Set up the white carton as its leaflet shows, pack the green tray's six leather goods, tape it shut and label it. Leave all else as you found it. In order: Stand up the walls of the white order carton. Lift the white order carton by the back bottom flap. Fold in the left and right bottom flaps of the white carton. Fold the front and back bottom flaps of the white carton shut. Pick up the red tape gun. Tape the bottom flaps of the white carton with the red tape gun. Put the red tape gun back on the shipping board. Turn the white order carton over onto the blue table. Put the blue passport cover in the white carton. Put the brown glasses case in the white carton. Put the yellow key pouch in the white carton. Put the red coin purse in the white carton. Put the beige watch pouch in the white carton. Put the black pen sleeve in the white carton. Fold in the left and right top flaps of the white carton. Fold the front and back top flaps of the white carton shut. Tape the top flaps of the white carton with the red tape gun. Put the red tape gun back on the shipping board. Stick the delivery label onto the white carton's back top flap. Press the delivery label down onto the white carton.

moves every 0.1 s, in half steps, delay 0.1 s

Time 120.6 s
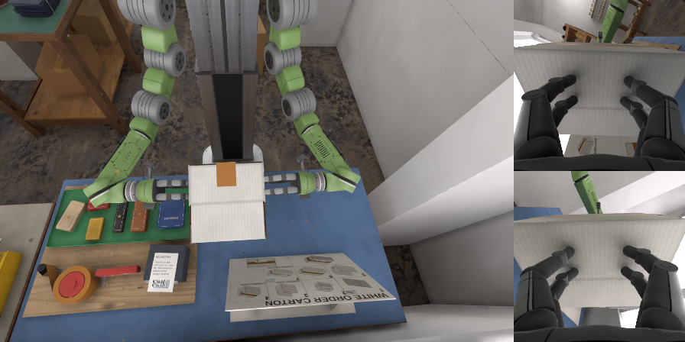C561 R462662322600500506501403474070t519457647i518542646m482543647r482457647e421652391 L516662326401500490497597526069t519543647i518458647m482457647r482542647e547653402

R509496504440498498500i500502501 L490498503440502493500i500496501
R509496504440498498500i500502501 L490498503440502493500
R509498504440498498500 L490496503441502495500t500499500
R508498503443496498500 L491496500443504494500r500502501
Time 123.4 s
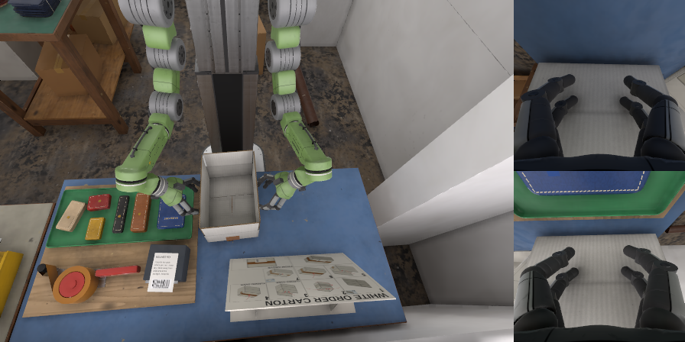C561 R458705332560580505492500600071t518457647i518543647m482543647r482457647e430662405 L519705337440580495508500400071t519543647i518456647m482457647r482542646e537666414

R511512503m500500499 L489512501
R509510504500500500500 L489508501r500505501
L489508501
hold
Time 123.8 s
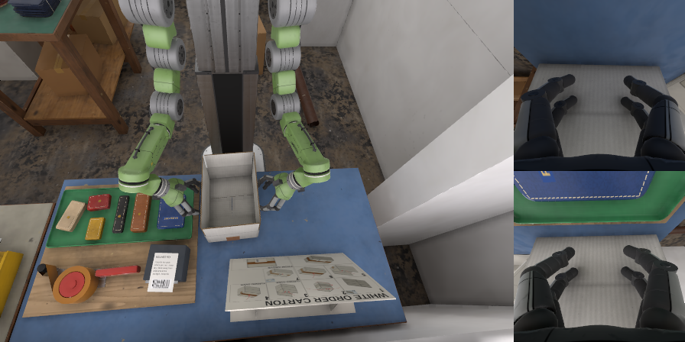C561 R459707332560580504492500600070t518457647i518543647m482543646r482456647e430663405 L519707337440580495508500400071t519543647i518456647m482455646r482545646e537666414

Rm500500501 Lr500501501
Rm500500501 Lm500501501r500499501
R502502504 L497500504
R492500502r500501500 L506500503m500502501r500498501
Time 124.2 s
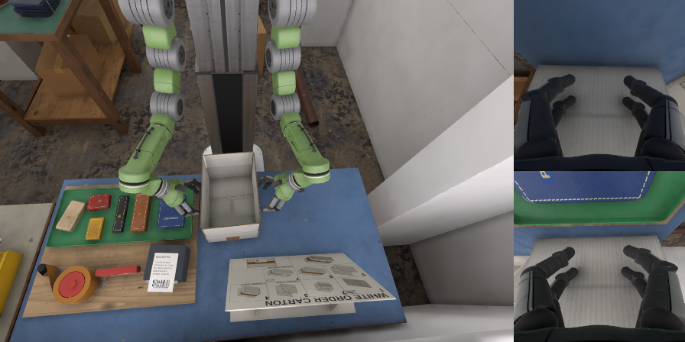C561 R458708332560580505492500600071t518457647i518543647m482543646r482456647e430663405 L519708337440580495508500400071t519543647i518456647m482454647r482546647e537666414

R479488500501500497500 L520488503499500503500m500502500
R468468499500500496500 L531468504r500497500
R473444501501500493500 L527444504499500507500m500502499r500498499
R485422501502500490500 L515422503499500512500
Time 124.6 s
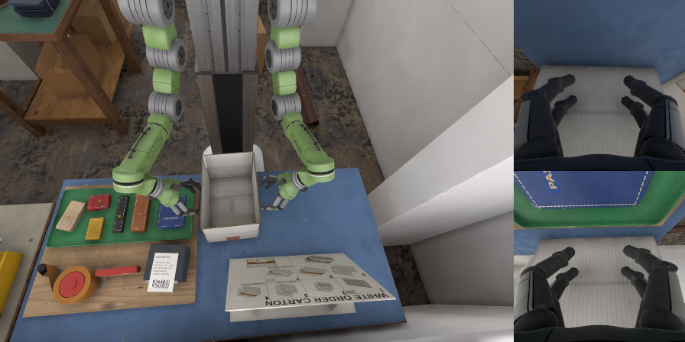C561 R454704331562578505492500600070t518457647i518543647m482543647r482457647e428661404 L523704337439579495508500400071t519543647i518456647m482456647r482544647e539664413

R492412502501500488500 L509412504499500512500
R492412502501500488500 L508410503499502512500
R492422502501498488500 L505422502499502512500
R494436501502498490500 L505438502500500509500
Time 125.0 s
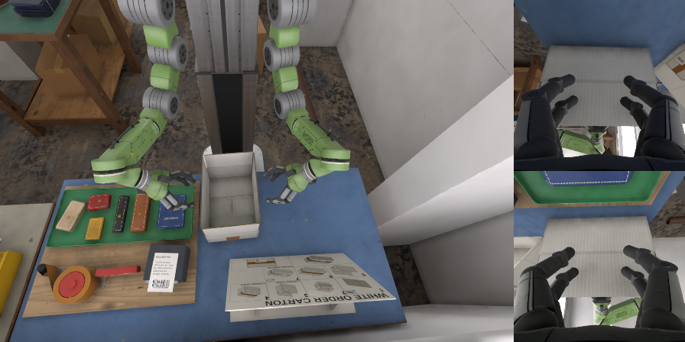C561 R452685331568573505492501600071t518457647i518543647m482543647r482457647e426653402 L525685337432573494508499400071t519543647i518456647m482458646r482543647e541658411

R498462501 L503464501501500506500
L501484502
Re500500496 Le500486500
hold
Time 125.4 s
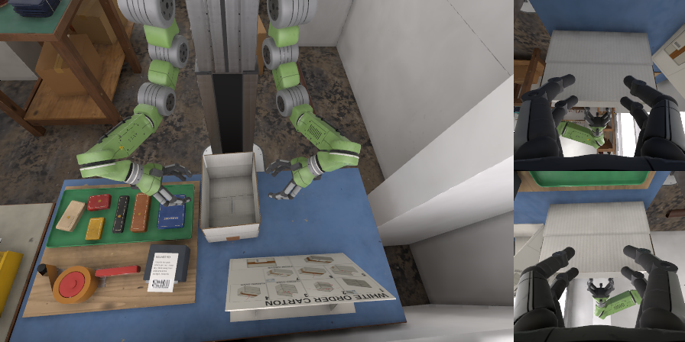C561 R452679331570571506492500600071t518457647i518543647m482543647r482457647e425651401 L525679337430571494508500400071t519543647i518456647m482458646r482543647e542654410

R499498503
Rt500498500i500502500m500502500r500498500 Lt500499500i500501500m500502500r500498500
R493494499504510503500t500493500i500507500m500508500r500492500 L513496502501490497500t500493500i500507500m500507500r500493500
R488488495507522510500t500488500i500513500m500513500r500487500 L529494503502476495500t500488500i500512500m500512500r500488500
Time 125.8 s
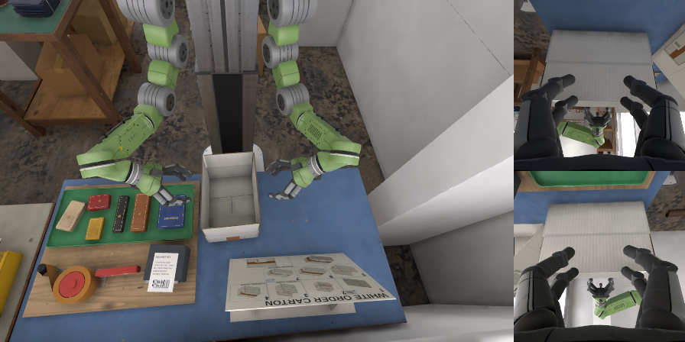C561 R452679331570571506492500600071t518456647i518543647m482543647r482457647e425651401 L525679337429571494508500400070t519543647i518457647m482458646r482543647e542654410

R483482493513534516500t500484500i500516500m500516500r500484500 L546490505505464493500t500488500i500512500m500512500r500488500
R480476492516544518500t500484500i500515500m500515500r500485500 L557486506506454490500t500488500i500512500m500512500r500488500
R477474490518548522500 L563484503506450490500t500487500i500513500m500512500r500488500
R476474488518548522500r500495499 L563486503506448490500t500492500m500508500
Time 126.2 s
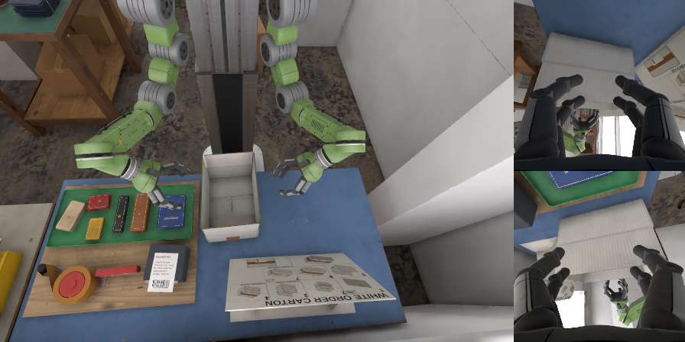C561 R447675329562579495520490597110t518436647i518562647m482562647r482438647e426649403 L536677337438575477537502407039t519526647i518471647m482473647r482528647e542656417

R476476488518548522500t500500499 L562486501506448490500t500492498i500512497m500511498r500489498
R476476488518548522500t500501500 L562486501507448487500t500498500i500502500m500501500r500499500
R476476488518548522500 L562486501507448487500t500498499i500503499m500502499r500498499
R477476487518548522500 L561486504508448489500t500489496i500516494m500515494r500485494
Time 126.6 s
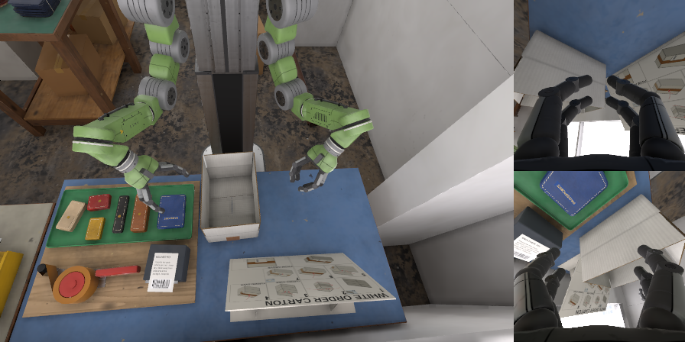C561 R442670326545589488555484582114t518435647i518564647m482565647r482435646e427644403 L550674337457581461569502428021t519518646i518481646m482481646r482519646e541657421

R477476487518550522500 L561486504506448490500t499500500i500501500m500500501r500500501
R476474485518550522500 L562486501505448488500t500494498i500509497m500509497r500491497
R476474485518548522500 L562488501507448487500t500506502i500492503m500493503r500506503
R477476487518548522500 L561486500508448489500t500504502r500505502
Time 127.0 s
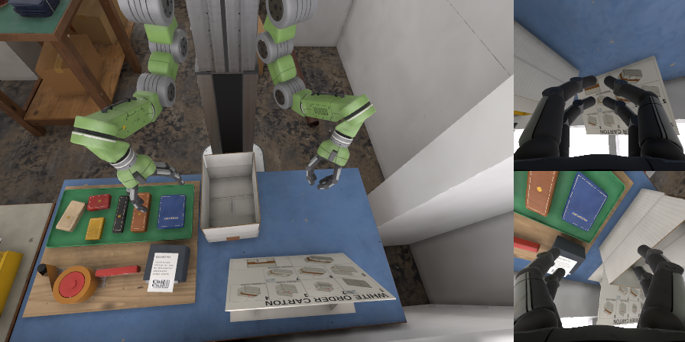C561 R436666322525596488583485554114t518435647i518564647m482565647r482435646e429637399 L564672337480586452591499459007t518513644i518489644m482489644r482512644e541657422

R476476485518548522500 L561486500507448487500
R475476486518548522500 L559486501507450487500
R478478489515542519500 L552486500506456490500
R484482490513534516500 L543488500504464491500
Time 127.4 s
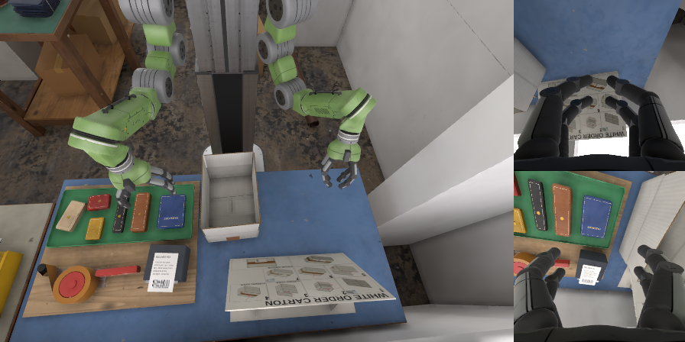C561 R431661319506600496598495521114t518435647i518564647m482565647r482435646e431626393 L578669337504589454600493495020t518518647i518482646m482482646r482518646e542656419

R491490496507520510500 L526492502502478495500
hold
R497498504 L499498503500498500500
hold
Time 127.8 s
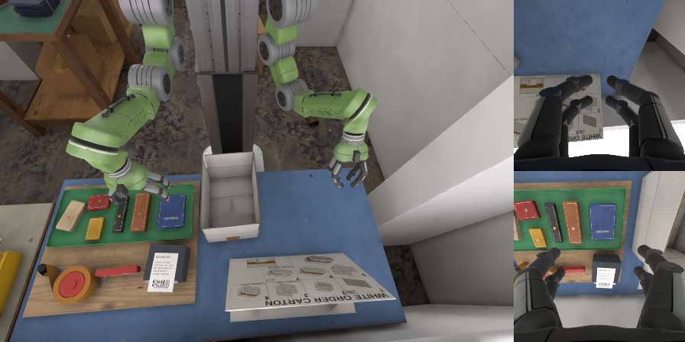C561 R429659318500600500600500508114t518435647i518564647m482565647r482435646e431623391 L583668337513589457599490509020t518518647i518482646m482482646r482518646e542656418

hold
hold
R501500502
R501500502
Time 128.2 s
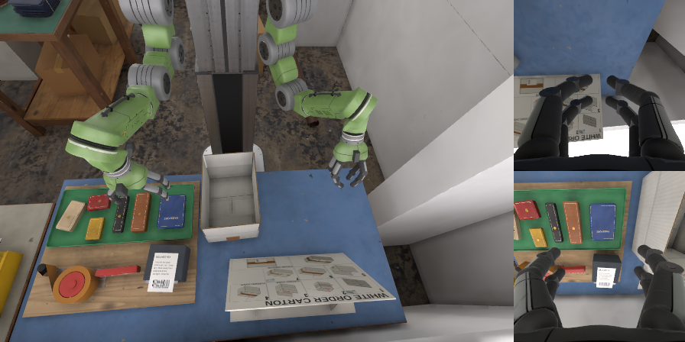C561 R429659318500600500600500508114t518435647i518564647m482565647r482435646e431623391 L583668337513589457599490509020t518518647i518482646m482482646r482518646e542656418

R501502502 L498500501
hold
hold
hold
B500498500
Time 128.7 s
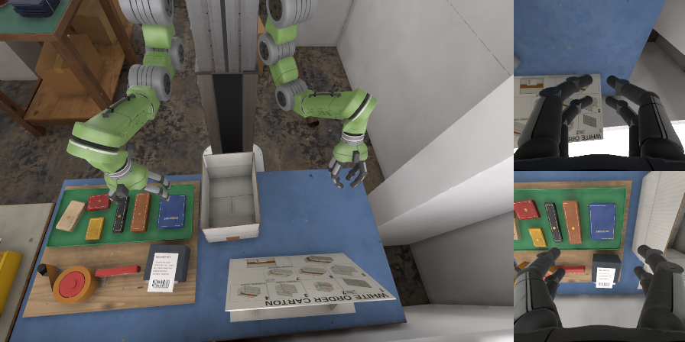C561 R429660318500600500600500509114t518435647i518564647m482565647r482435646e431624391 L582668336513589457599490509020t518518647i518482646m482482646r482518646e542656418

B502489500
B505474500
B507460500
B508451499
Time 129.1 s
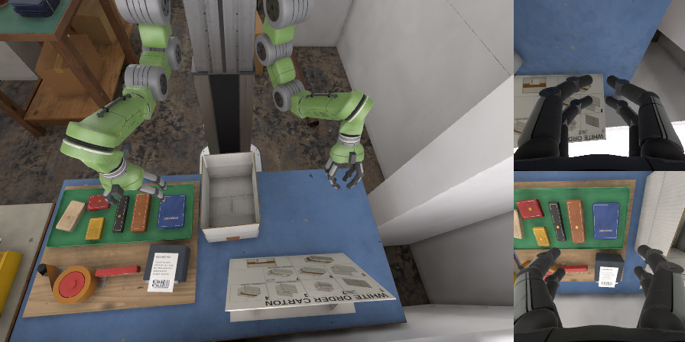C561 R422659316499600499600501509114t518435647i518564647m482565647r482435646e422624388 L575669334512589457599491509020t518518647i518482646m482482646r482518646e533656416

B509447499
B509449499
R505496504500500500500 B507457500
B505469500
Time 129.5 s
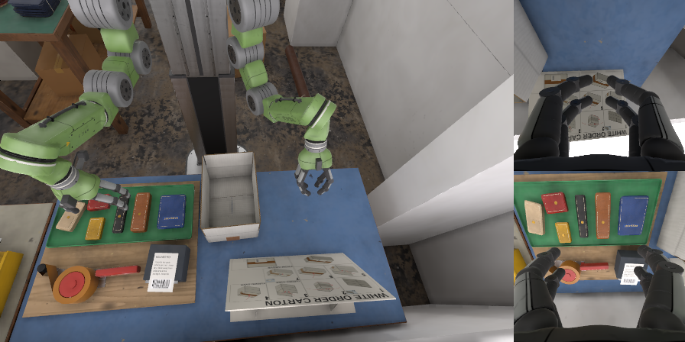C561 R396660310501600500600499508114t518435647i518564647m482565647r482435646e401623383 L550668328514589457599489508020t518518647i518482646m482482646r482518646e512656410

R516494505 B503484500
hold
L511502503
hold
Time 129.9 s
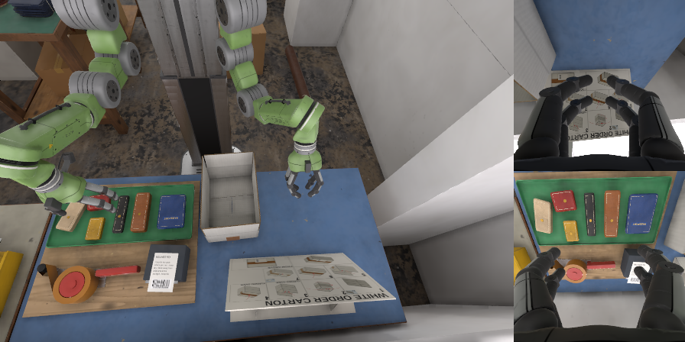C561 R395659309500600500600500508114t518435647i518564647m482565647r482435646e397623382 L549668328513589457599490509020t518518647i518482646m482482646r482518646e508656409

hold
hold
hold
hold
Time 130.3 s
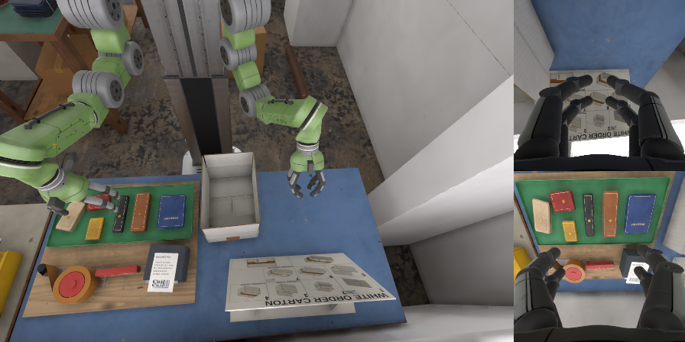C561 R394660309500600500600500508114t518435647i518564647m482565647r482435646e397623382 L548668327513589457599490508020t518518647i518482646m482482646r482518646e508656409

hold
hold
R519518510
R536540517
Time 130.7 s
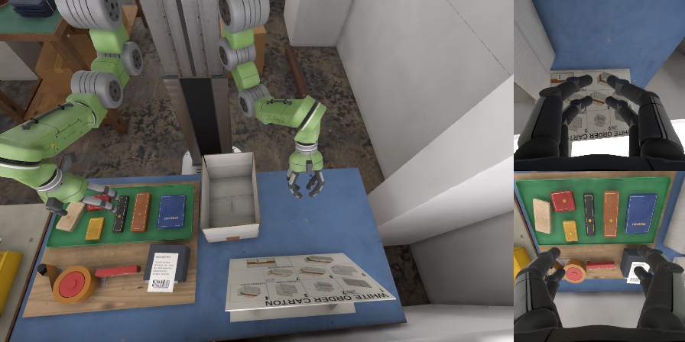C561 R396661309500600500600500508114t518435647i518564647m482565647r482435646e397625382 L548668327513589457599490508020t518518647i518482646m482482646r482518646e508656409

R551560525
R562572528
R568578530500500500500
R568578530
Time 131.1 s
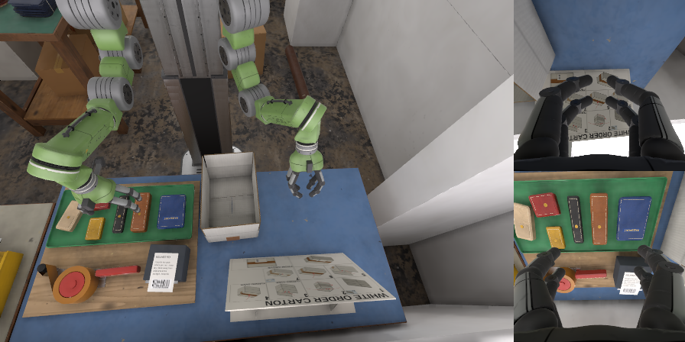C561 R408676315500600500600500508114t518435647i518564647m482565647r482435646e401635389 L548668327513589457599490508020t518518647i518482646m482482646r482518646e508656409

R568578530
R569578532500502500500
R569578532
R565576529
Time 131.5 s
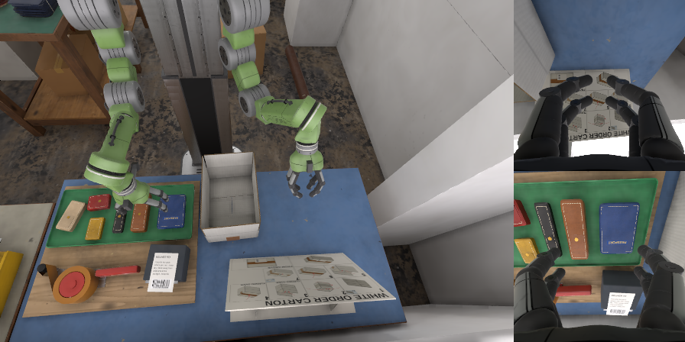C561 R423692321499600500600501507114t518435647i518564647m482565647r482435646e405644394 L548668327513589457599490508020t518518647i518482646m482482646r482518646e508656409

R556566525
R542548521
R523526513
hold
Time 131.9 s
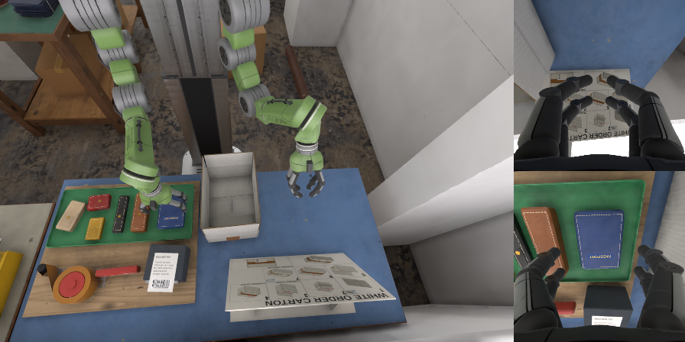C561 R433703325499600500600501507114t518435647i518564647m482565647r482435646e407648397 L548668327513589457599490508020t518518647i518482646m482482646r482518646e508656409

hold
hold
hold
hold
R496498502
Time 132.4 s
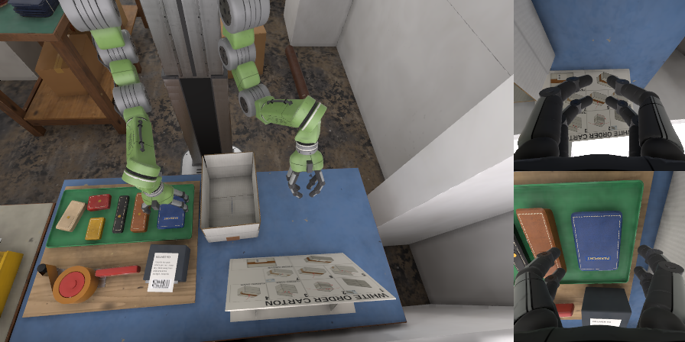C561 R433703325500600500600500507114t518435647i518564647m482565647r482435646e407648397 L548668327513589457599490508020t518518647i518482646m482482646r482518646e508656409

hold
R496498502
hold
R498498501
R498502501
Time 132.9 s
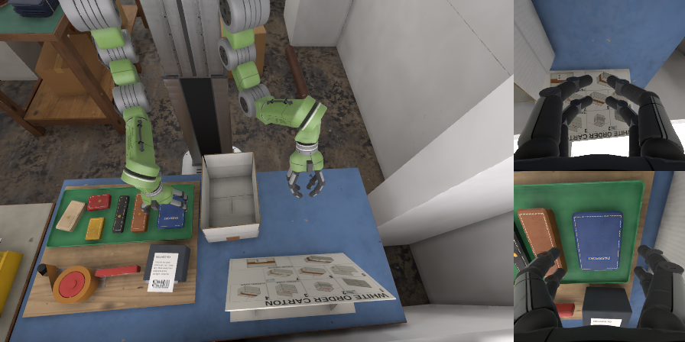C561 R432703325500600500600500507114t518435647i518564647m482565647r482435646e407648397 L548668327513589457599490508020t518518647i518482646m482482646r482518646e508656409

R498526501
R498552501
R498560501
R498552501
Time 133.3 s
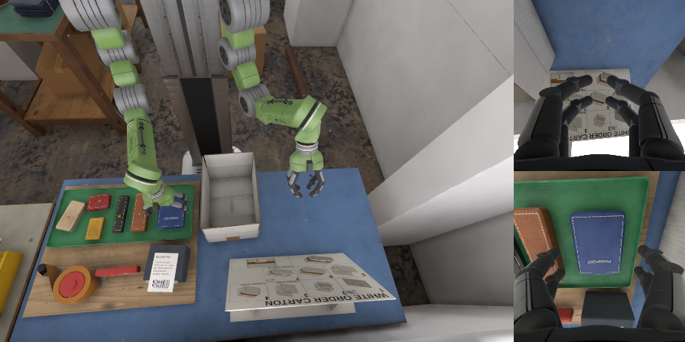C561 R432711325499600500600500507114t518435647i518564647m482565647r482435646e407651397 L548668327513589457599490508020t518518647i518482646m482482646r482518646e508656409

R499544503
R499536503
R499522503
hold
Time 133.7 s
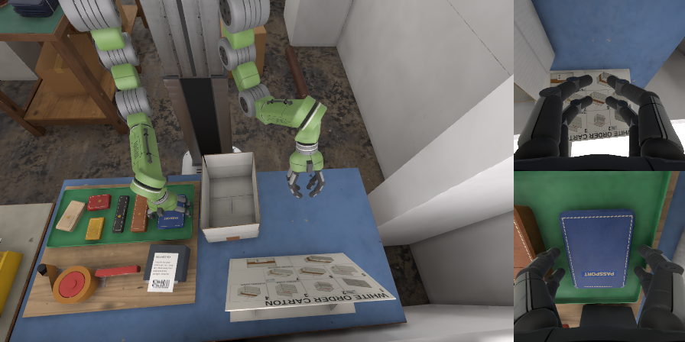C561 R432720325500600500600500507114t518435647i518564647m482565647r482435646e406654397 L548668327513589457599490508020t518518647i518482646m482482646r482518646e508656409

hold
Rt500503500i500498500m500498500r500503501
Rt500505500i500496500m500496500r500506501
Rr500505500
Rt500503500i500496500m500496500r500504500
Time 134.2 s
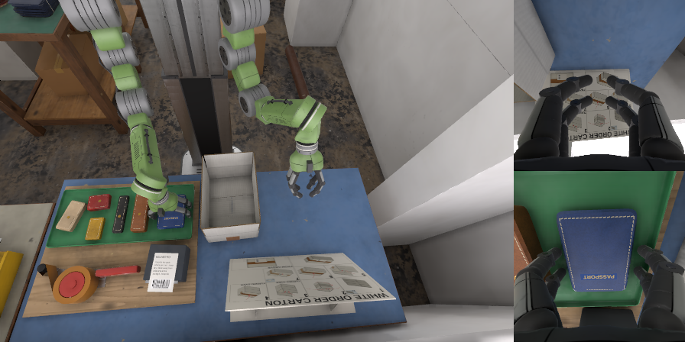C561 R432720325500600500600500507108t518439647i518562647m482562647r482438647e406654398 L548668327513589457599490508020t518518647i518482646m482482646r482518646e508656409

R498500501i500496500m500496500r500504500
Rt500501500i500496500m500496500r500504500
Rt500502500i500496500m500495500r500504500
Rt500503500i500495500m500495500r500504500
Rt500503500i500495500m500495500r500505500
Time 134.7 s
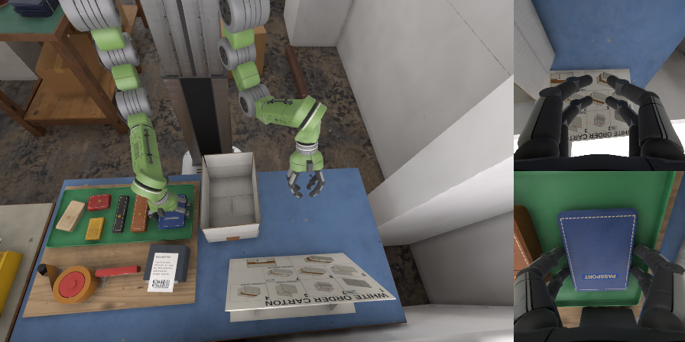C561 R432720325500600500600500507100t518442647i518558647m482558647r482443647e406654398 L548668327513589457599490508020t518518647i518482646m482482646r482518646e508656409

Rt500501500i500495500m500501500r500499500
Rm500495501r500504501
Rt500505500i500490501m500489501r500511501
Rt500510501i500485501m500483501r500517501
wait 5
R499480503
R499456503
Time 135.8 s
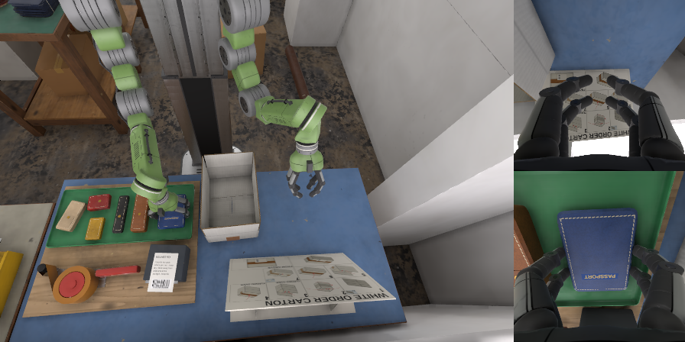C561 R432720325500600500600500507095t518444647i518555647m482556647r482444647e406653398 L548668327513589457599490508020t518518647i518482646m482482646r482518646e508656409

R500430500499502498500
R502412499500508500500
R510396497500526500500
R517384493500544500500
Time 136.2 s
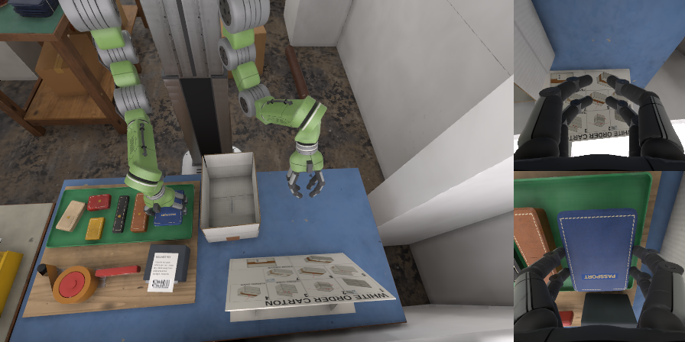C561 R433704325500600499600500502095t518444647i518555647m482556647r482444647e407647397 L548668327513589457599490508020t518518647i518482646m482482646r482518646e508656409

R520382492502556499500
R524384490502562499500
R531390490502564499500e520434469
R542402494502566499500e524446469 Le500498500
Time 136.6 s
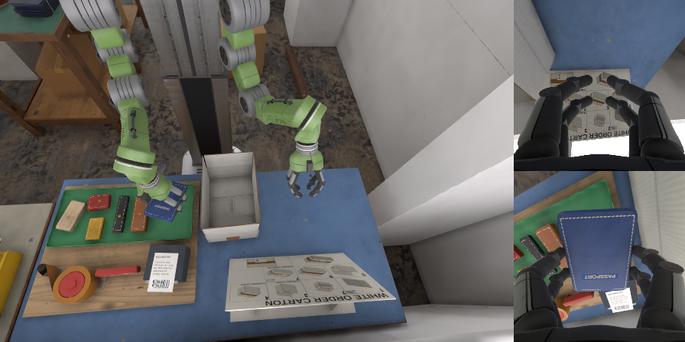C561 R437680323500600499592500462095t518444647i518555647m482555647r482444647e410633392 L548668327513589457599490508020t518518647i518482646m482482646r482518646e508656409

R566432497500566500500e533460469 Le500502500
R590464500500566500500
R608484504500564500500
R617492504500564500500e558474472
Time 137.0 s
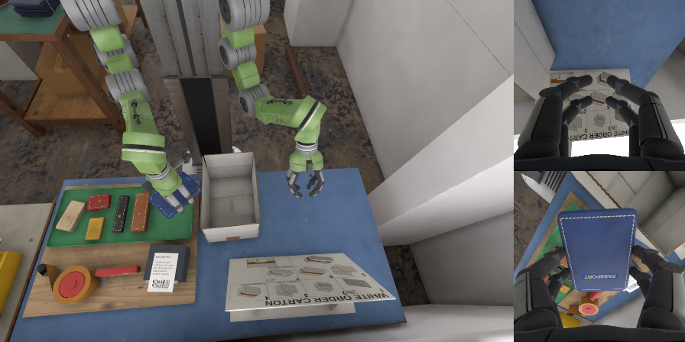C561 R453668322500600500564500424095t518444647i518555647m482555647r482444647e418625386 L548668327513589457599490509020t518518647i518482646m482482646r482518646e508656409

R620498505499566498500
R616504507499564498500
R600530506499554498500
R577560505498542496500
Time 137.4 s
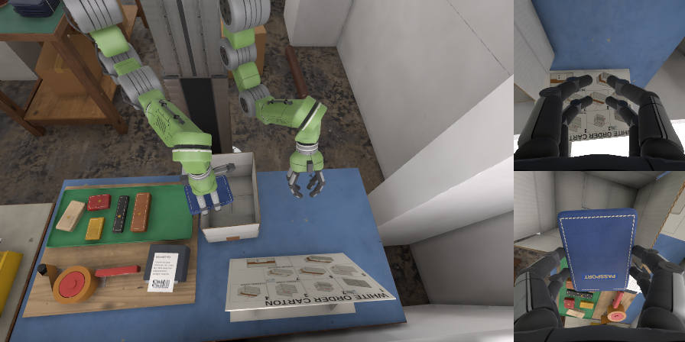C561 R478668323499600500523501403095t518444647i518555647m482556647r482444647e432620381 L549668327513589457599490509020t518518647i518482646m482482646r482518646e508656409

R542592503498524496500
R512610501
R496618502
R494616501
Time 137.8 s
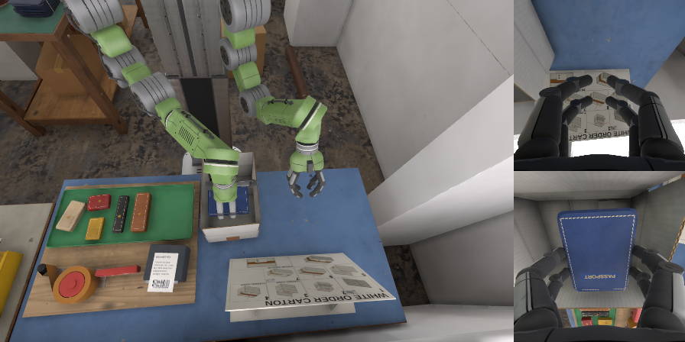C561 R487688323499600501509501400095t518444647i518555647m482556647r482444647e435628380 L549668327513589457599490509020t518518647i518482646m482482646r482518646e508656409

R496612502e499554498 Le501498497
R498604501e501548497 Le502496499
R496590502
R496572500
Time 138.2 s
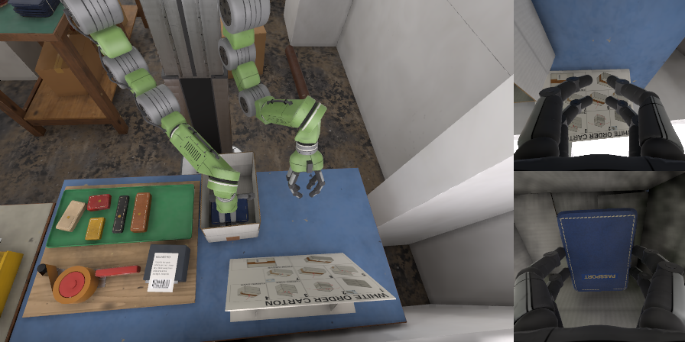C561 R487709323499600501509501400095t518444647i518555647m482555647r482444647e435636380 L548668327513589457599490508020t518518647i518482646m482482646r482518646e508656409

R496552500
R496532502
R496514502
R496504502
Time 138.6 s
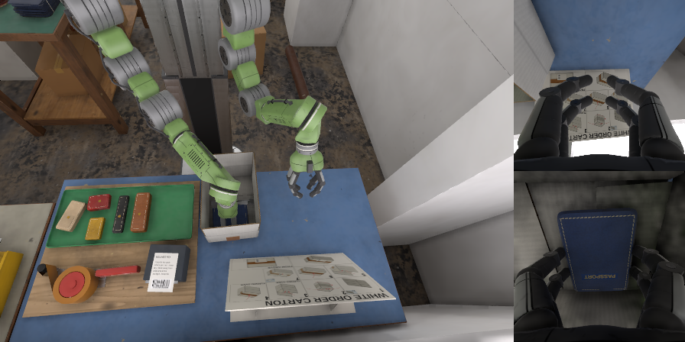C561 R486721323500600500509500400095t518444647i518555647m482555647r482444647e436639379 L548668327513589457599490508020t518518647i518482646m482482646r482518646e508656409

hold
hold
Rt500504501i500493501m500493501r500508501
Rt500499500i500500501m500499500r500500501
Ri500501500m500501500r500499500
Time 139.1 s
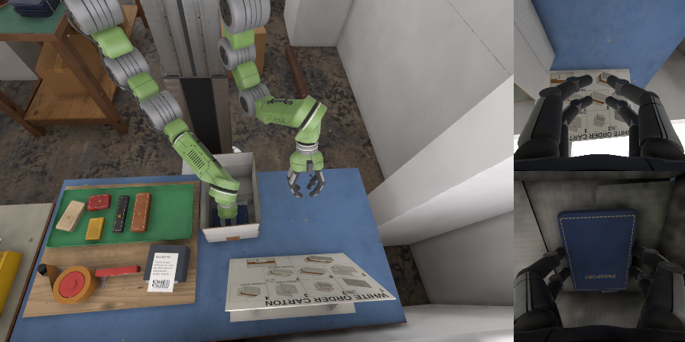C561 R486721323500600500509500400099t518442647i518557647m482557647r482442647e436640379 L548668327513589457599490508020t518518647i518482646m482482646r482518646e508656409

Rt500499500i500501500m500502500r500499500
Rt500498500i500502500m500502500r500498500
Rt500497500i500503500m500503500r500498500
Rt500495500i500508500m500506500r500495500
Ri500508500
Ri500507500m500503500
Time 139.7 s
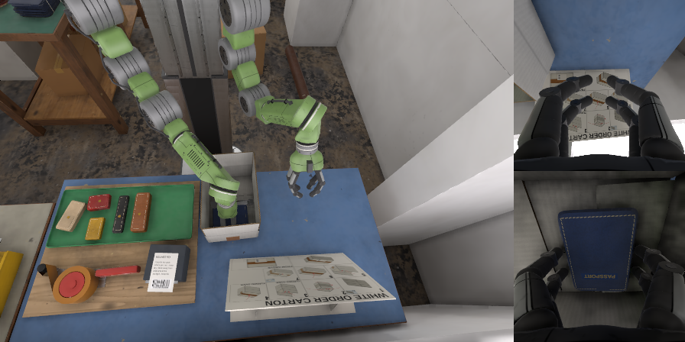C561 R486721323500600500509500400108t518438647i518561647m482562647r482439647e436640379 L548668327513589457599490508020t518518647i518482646m482482646r482518646e508656409

Ri500504499
Ri500500499
Ri500498500
R499484503
R498460501m500501500
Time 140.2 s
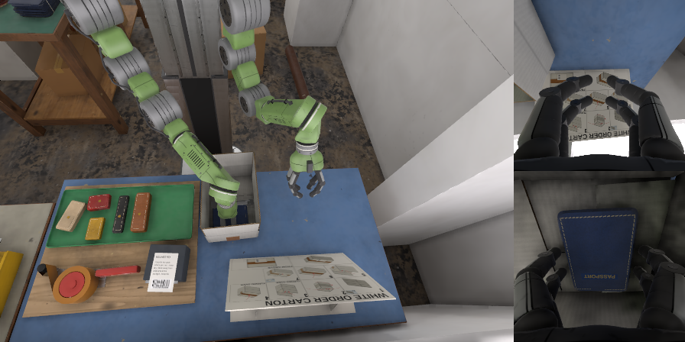C561 R486721323500600500509500400113t518436647i518565646m482563647r482437647e436640379 L548668327513589457599490508020t518518647i518482646m482482646r482518646e508656409

R498432501i500499500
R496410502
R497394504
R497386504
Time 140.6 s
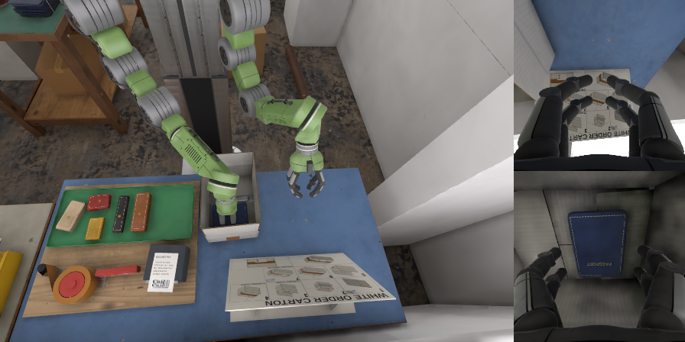C561 R486706323501600499509499400111t518436647i518563647m482564647r482437647e434634381 L548668327513589457599490508020t518518647i518482646m482482646r482518646e508656409

R498382501
R498380501e507446492
R498402501e507458492
R498450501e505478493
